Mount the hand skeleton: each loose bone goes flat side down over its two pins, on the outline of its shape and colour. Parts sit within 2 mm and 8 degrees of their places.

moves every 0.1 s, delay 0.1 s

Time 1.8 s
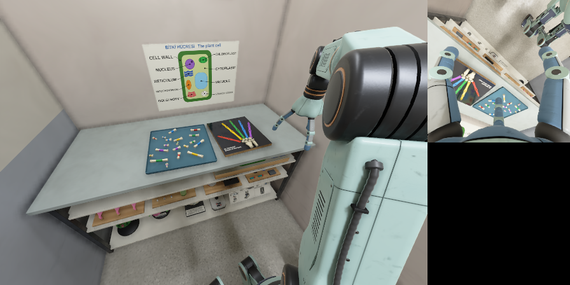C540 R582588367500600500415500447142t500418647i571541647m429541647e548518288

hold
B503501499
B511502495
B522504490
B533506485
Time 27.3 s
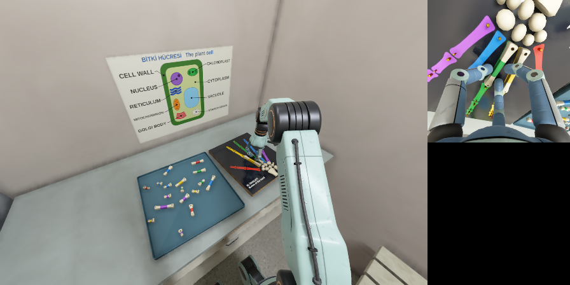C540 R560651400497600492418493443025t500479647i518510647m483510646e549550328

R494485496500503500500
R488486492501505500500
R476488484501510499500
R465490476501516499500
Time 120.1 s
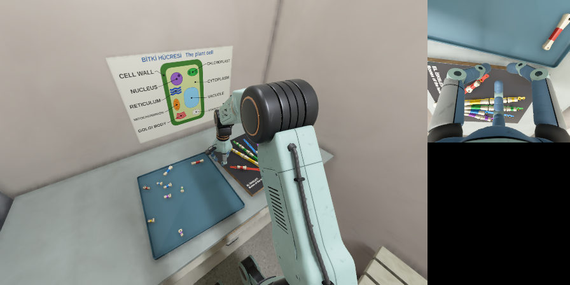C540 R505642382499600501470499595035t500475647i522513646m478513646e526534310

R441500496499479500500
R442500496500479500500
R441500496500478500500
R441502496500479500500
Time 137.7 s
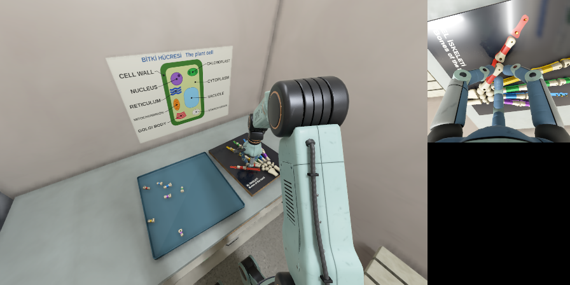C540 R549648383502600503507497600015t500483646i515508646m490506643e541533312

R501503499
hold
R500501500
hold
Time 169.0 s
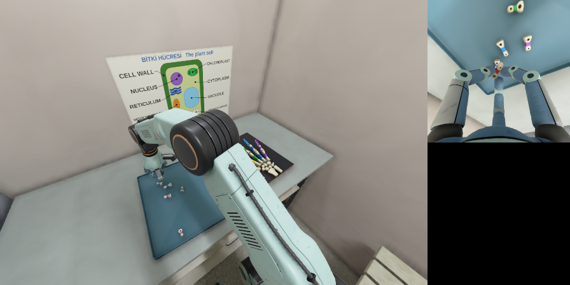C540 R442642361500600500440500420013t500484646i510506645m487508646e499544304

R545499513499539500500
R544500513499538500500
R544500513500539499500
R544500513500538499500
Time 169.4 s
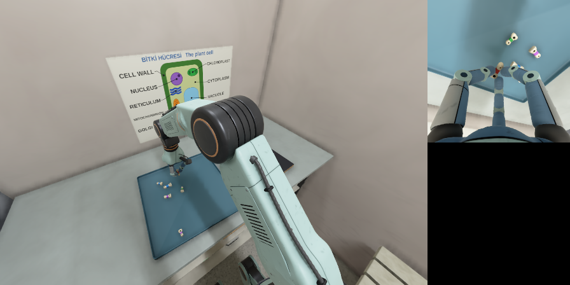C540 R462642366500600499405499467013t500484646i510506645m487508646e508538305

R545500513500538500500
R544500512499538500500
R544500513499539500500
R543500513500538500500
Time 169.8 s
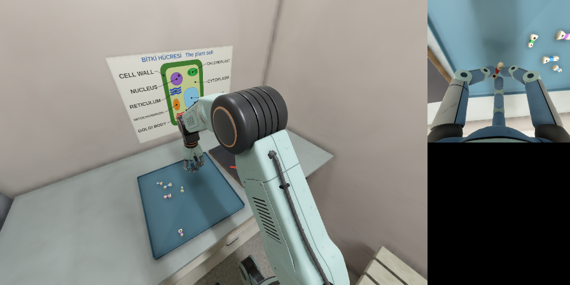C540 R482642372499600499403499526013t500484646i510506645m487508646e517535306

R544500513500538499500
R544500513500538499500
R544501513500538500500
R543502513500538500500
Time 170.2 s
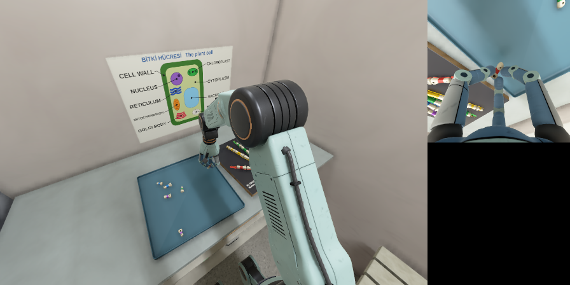C540 R499642377498600499429499570013t500484646i510506645m487508646e523533307

R543504512500538500500
R544506513500538500500
R542506513500536500500
R535507510500530500500
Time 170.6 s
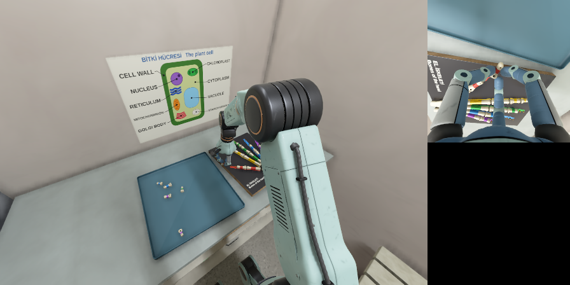C540 R520644383498600500485499599013t500484646i510506645m487508646e531533311

R526508508500523500500
R518509506500516500500
R511508503500509499500m503495498
R505506501500505499500
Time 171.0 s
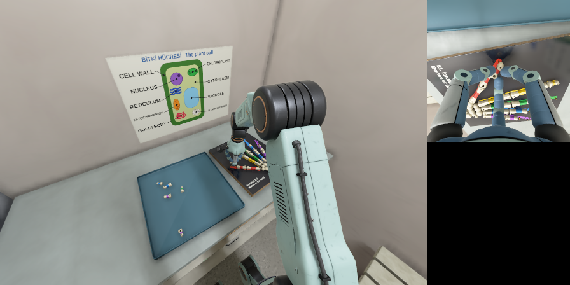C540 R529648385498600501511500599013t500484646i510506645m487508646e534535313

R501504500
hold
hold
hold
R499502499501497500500
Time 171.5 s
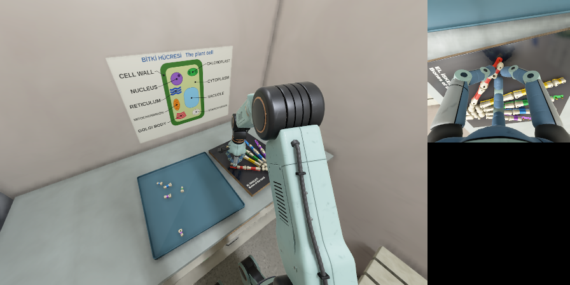C540 R529649385498600501513500599013t500484646i510506645m487507646e534536314

R499505499501494500500
R499506499
R500507499
R500506500
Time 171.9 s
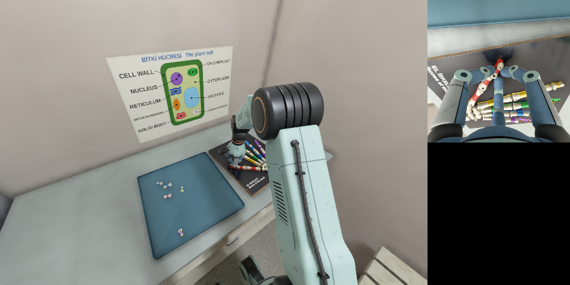C540 R529651385498600501508499600013t500484646i510506645m487507646e534536314

R500506500
R500505500
R500505500
hold
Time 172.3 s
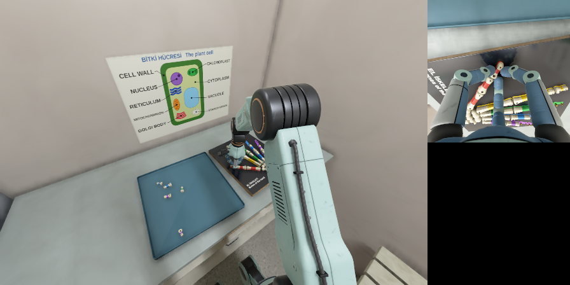C540 R529653385498600501508499600013t500484646i510506645m487507646e534537315

hold
Rt500502500m503497499
R500500500t500501500m501499500
Rt500499500i501501500m499501500
R500500500t500497500i503502500m497501500
Rt500495499i505503500m495502499
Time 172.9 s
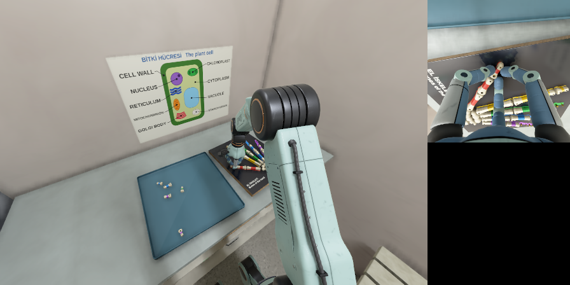C540 R529653385498600501508499600014t500484646i510507645m487508647e534537315

R500499500t500492500i508504501m493504500
R500496500t500495500
R500494500i505503502
R500490500i503502501m499501500
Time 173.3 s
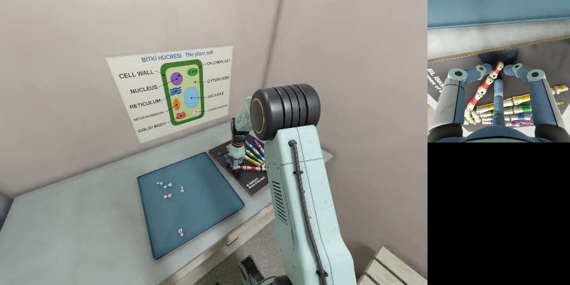C540 R529653385498600501508499600028t500476646i517510645m480511646e534537315

R499486500500499500500
R495483497
R487483493500499500500i501500500
R475485487500498500500
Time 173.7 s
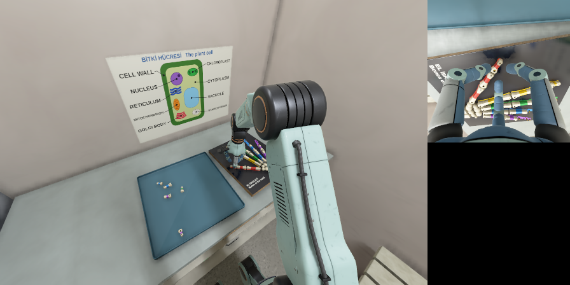C540 R527646384498600502507499600032t500476646i520512646m479512646e533533311

R463488481500497500500
R454492476500496500500
R449495473499495500500
R448498472499496500500
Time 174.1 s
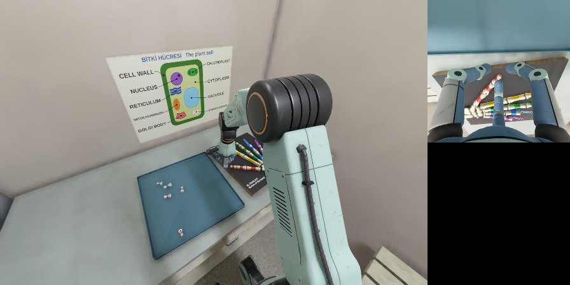C540 R510641375498600502501498600032t500476646i521512646m479512646e527529304

R447500471499496500500
R447499472500495500500
R446500472500495500500
R446500472499495500500
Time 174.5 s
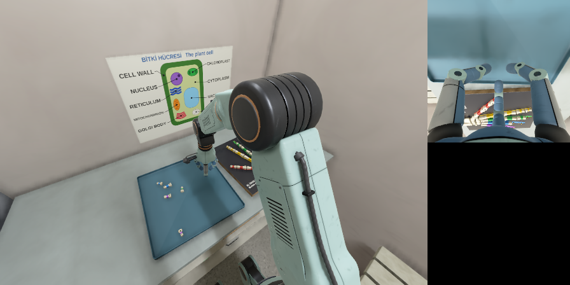C540 R490641364499600501495499600032t500476646i521512646m479512646e521528299

R447500472499495501500
R447500472500496501500
R447500472500496500500
R446500471499495500500
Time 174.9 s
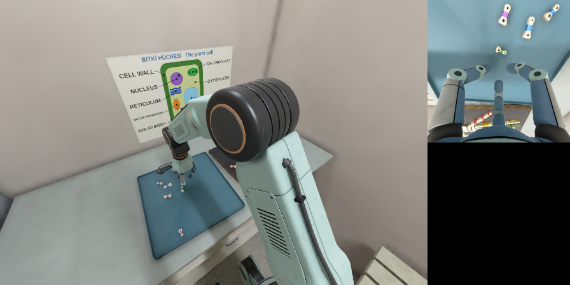C540 R463641350500600501488499599032t500476646i521512646m479512646e510531296

R447500472499495501500
R447502472500496501500
R448503472500496500500
R448504472499495500500
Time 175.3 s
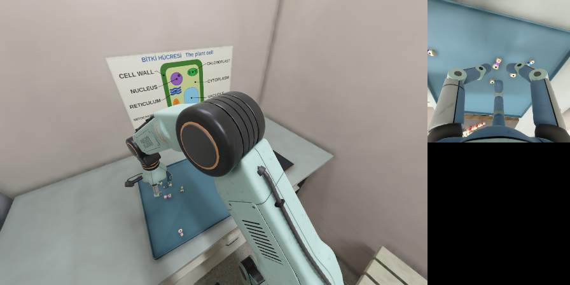C540 R439642338500600501481499598032t500476646i521512646m479512646e499536293

R449505473499495501500
R456505477500496501500
R466505482500497501500
R478506488
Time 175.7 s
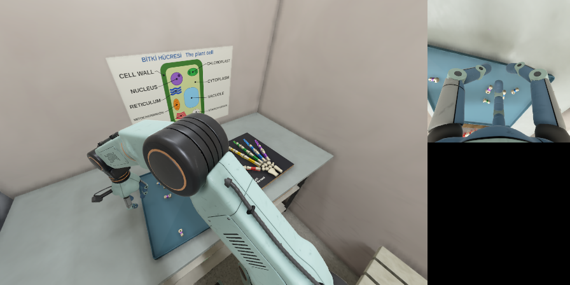C540 R419644327500600500474500597032t500476646i521512646m479512646e488544291

R487506493500499500500
R494505497
hold
R501501501
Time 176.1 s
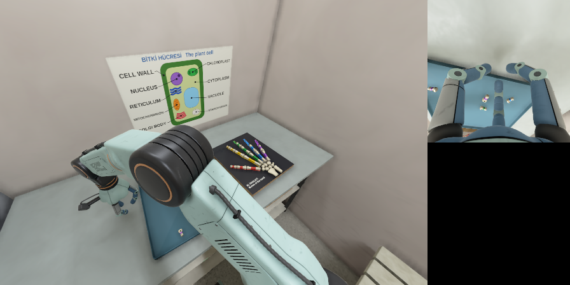C540 R414646325501600500473500596032t500476646i521512646m479512646e485547290

R501501501
hold
hold
hold
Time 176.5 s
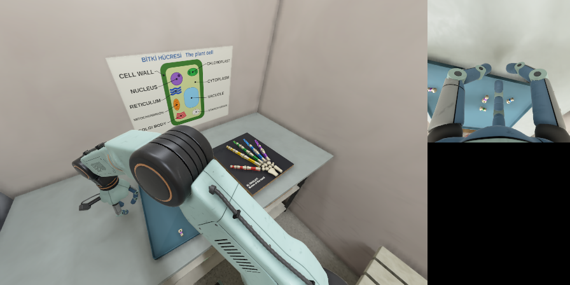C540 R414646325500600500473500596032t500476646i521512646m479512646e485547290

B500499500
B500494500
B500488500
B499481500
B499476500
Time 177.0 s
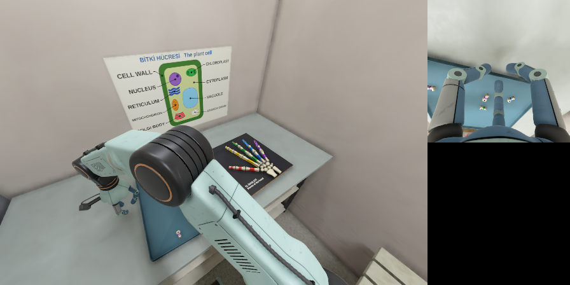C540 R414646325500600500473500596032t500476646i521512646m479512646e484547290

B499472500
B499468500
B499466500
B499466500
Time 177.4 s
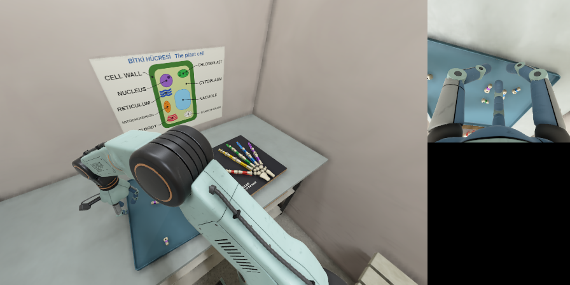C540 R414646325500600500473500596032t500476646i521512646m479512646e485547290

B499466500
B499468500
B499471500
B499475501
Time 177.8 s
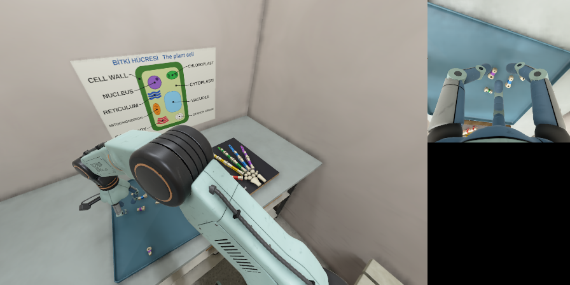C540 R414646325500600500473500596032t500476646i521512646m479512646e484547290

B499480501
B500486500
B500493499
hold
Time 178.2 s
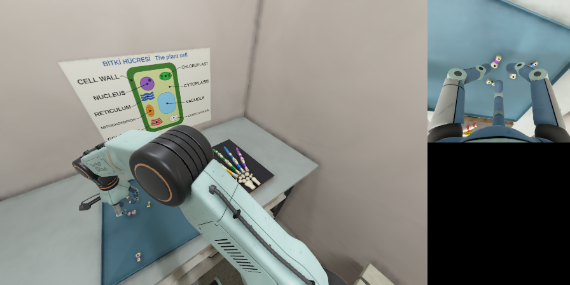C540 R414646325500600500473500596032t500476646i521512646m479512646e484547290

hold
hold
hold
R500500500
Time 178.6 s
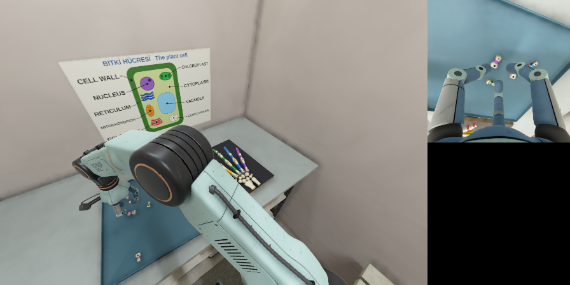C540 R414646325500600500473500596032t500476646i521512646m479512646e485547290

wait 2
R501506500
R501512501
R501514501
R501511501
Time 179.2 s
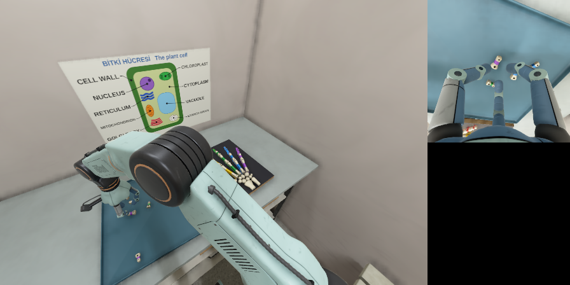C540 R414649325500600500473500596032t500476646i521512646m479512646e484548291

R501507500
R500504500
hold
hold
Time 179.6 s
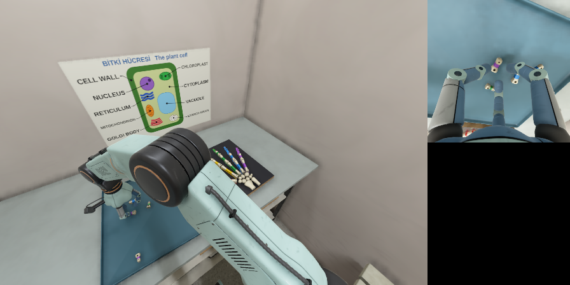C540 R414653325500600500473500596032t500476646i521512646m479512646e483549291

hold
R499504499
R498509499500499500500
R499512499
R500512499
